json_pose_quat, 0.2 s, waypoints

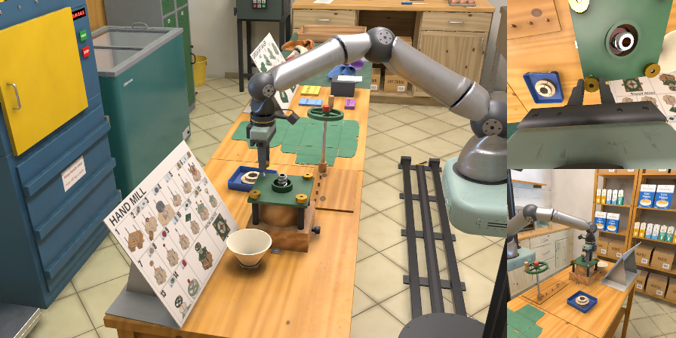R 658 176 186, -1 1 -100, 5 100 1, 27. Base. Camera 382 1473 851, 20 -87 -46, -98 -22 -2
{"arm": {"position": [0.658, 0.176, 0.186], "rotation": [0.005, -0.025, -1.000, -0.005], "gripper": 0.027}, "base": [0.000, 0.000, 0.000]}

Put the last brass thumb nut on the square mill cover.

{"arm": {"position": [0.658, 0.176, 0.176], "rotation": [0.005, -0.021, -1.000, -0.006], "gripper": 0.000}}
